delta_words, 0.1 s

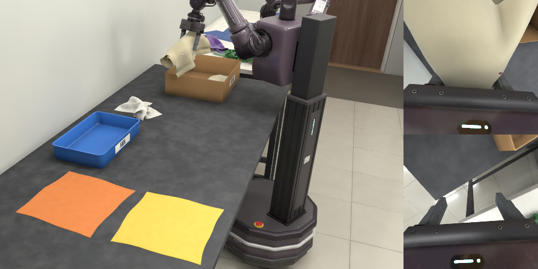R 372 674 2363, 0 100 0, -72 0 69, 90. L -32 603 2118, -17 96 -24, 85 2 -52, 67. Base. Camera 845, 3 45 89, 100 -6 0

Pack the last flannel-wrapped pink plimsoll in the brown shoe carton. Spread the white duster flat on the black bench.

R right 0 L right 6 down 2 away 40 tipnear 1 ccw 3 tipleft 1 close 10 B500500500
